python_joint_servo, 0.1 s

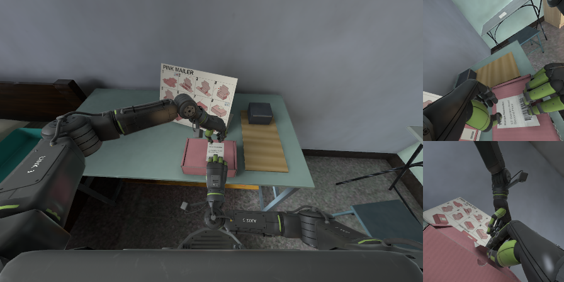R joints 22 18 -88 99 -74 -88 97, 415 -5 880, 86 -4 -51, 51 -1 86, 0, tips 16 39 124, 21 51 125, 5 51 123, -12 50 121, -27 49 109. L joints 74 25 -87 86 85 -50 -16, 494 -17 918, 0 1 -100, -26 96 1, 20, tips 15 -29 124, 21 -64 125, 4 -64 125, -12 -65 122, -28 -67 109. Torso joints 472. Base. Head 0 53. Camera 98 0 1433, 61 0 -80, 0 -100 0
right.servo_j([0.391, 0.313, -1.534, 1.732, -1.285, -1.533, 1.696])
right.gripper.move(0.000)
right.move_thumb(0.016, 0.039, 0.124)
right.move_index(0.021, 0.051, 0.125)
right.move_middle(0.005, 0.051, 0.123)
right.move_ring(-0.012, 0.050, 0.121)
right.move_little(-0.027, 0.049, 0.109)
left.servo_j([1.285, 0.429, -1.526, 1.508, 1.477, -0.864, -0.287])
left.gripper.move(0.020)
left.move_thumb(0.015, -0.029, 0.124)
left.move_index(0.021, -0.064, 0.125)
left.move_middle(0.004, -0.064, 0.125)
left.move_ring(-0.012, -0.065, 0.122)
left.move_little(-0.028, -0.067, 0.109)
torso.move(0.472)
base.move(0.000, 0.000, 0.000)
head.move(0.001, 0.918)

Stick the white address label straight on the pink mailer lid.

right.servo_j([0.391, 0.312, -1.534, 1.731, -1.284, -1.533, 1.696])
right.move_thumb(0.016, 0.047, 0.122)
right.move_index(0.020, 0.045, 0.123)
right.move_middle(0.005, 0.049, 0.122)
right.move_ring(-0.012, 0.048, 0.121)
left.move_index(0.021, -0.065, 0.125)
